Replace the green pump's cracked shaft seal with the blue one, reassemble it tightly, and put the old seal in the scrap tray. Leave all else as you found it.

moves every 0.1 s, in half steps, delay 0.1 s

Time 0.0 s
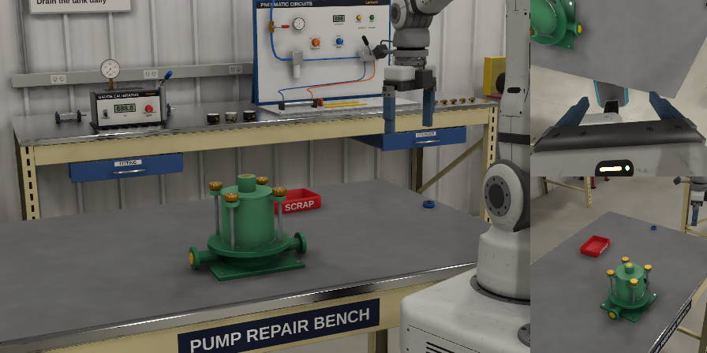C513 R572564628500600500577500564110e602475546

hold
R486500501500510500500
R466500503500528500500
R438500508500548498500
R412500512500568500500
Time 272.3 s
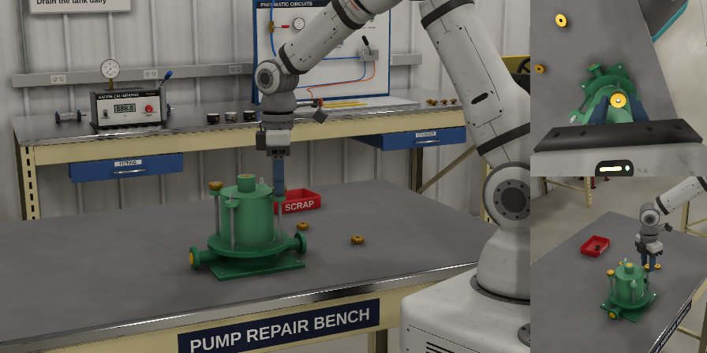C513 R505593621500600500519500402037e567487571

R500500500500378500500
R500500500500376500500
R500498500500376500500
R500498500500376500500
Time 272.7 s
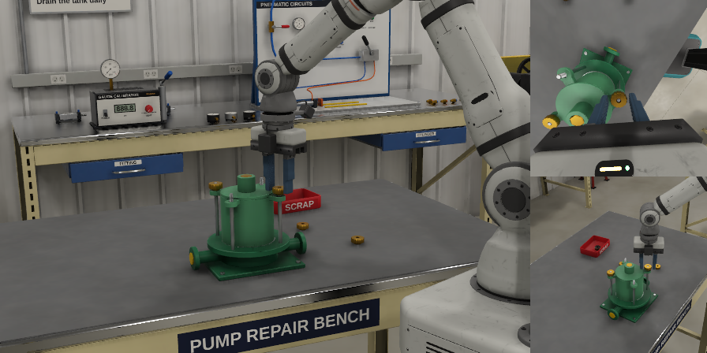C513 R505593621500600500583500444037e567487571

R500500500500378498500
R500500500500378498500
R500500500500378500500
R500500500500376500500
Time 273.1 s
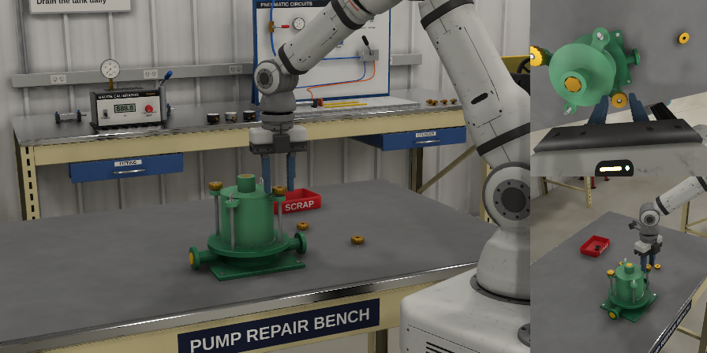C513 R505593621500600500596500529037e567487571

R500500500500376500500
R500500500500376498500
R500498500500378498500
R500498500500378500500
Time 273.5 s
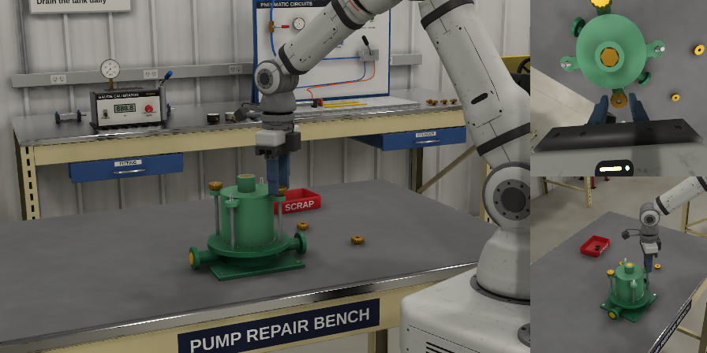C513 R505593621500600500537500593037e567487571

R500500500500376500500
R500500500500376500500
R500500500500378498500
R500500500500378498500
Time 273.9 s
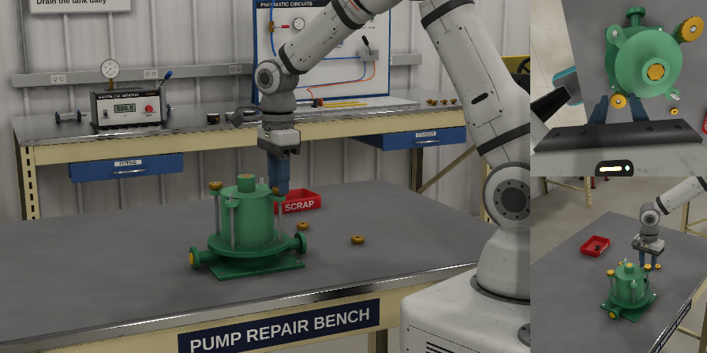C513 R505593621500600500451500587037e567487571

R500500500500376500500
R500500500498376500500
R500498500500378500500
R500500500500386500481
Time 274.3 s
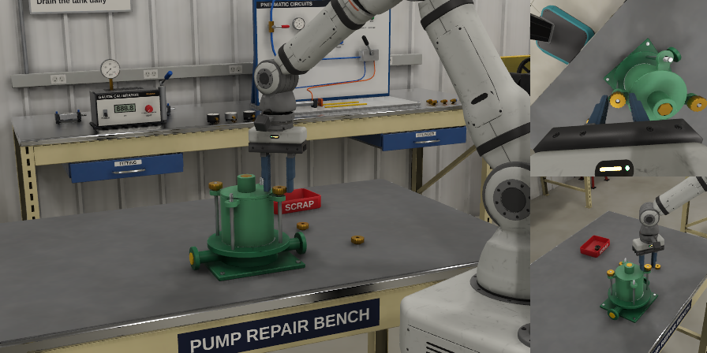C513 R505593622500600500401500516037e567487572

R502500500500426500500
R502500500
R500498500500496500500
hold
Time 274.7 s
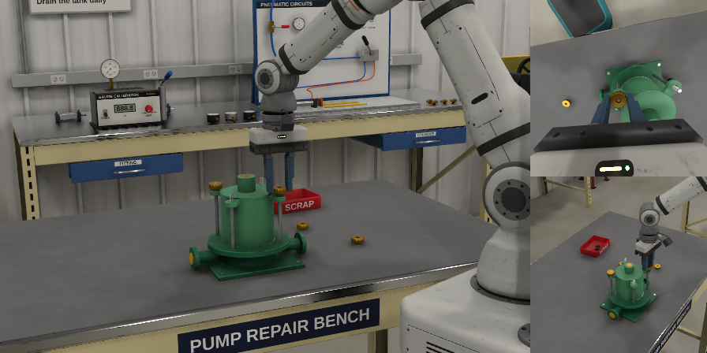C513 R505593622500600500404500473029e567487572

hold
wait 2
R498498498500546500500
R498498498500592500500
R498498498500612500500
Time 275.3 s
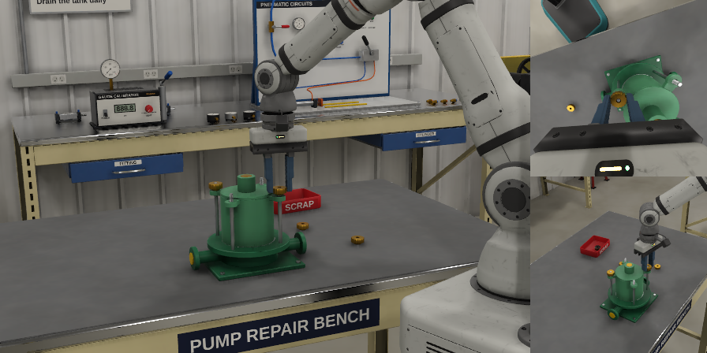C513 R506593622500600500400500504029e567487572

R498498498500614500500
R496498498500616500500
R496498498502616500500
R496498500502616500500
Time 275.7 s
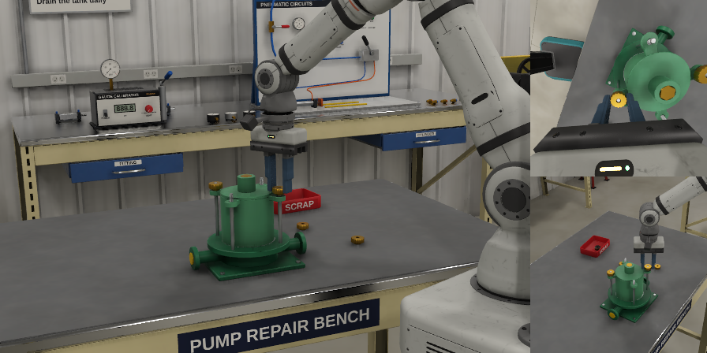C513 R506593622501600500434500576029e567487572

R496498500500616502500
R496500500500616502500
R496500500500616502500
R496500500502616502500
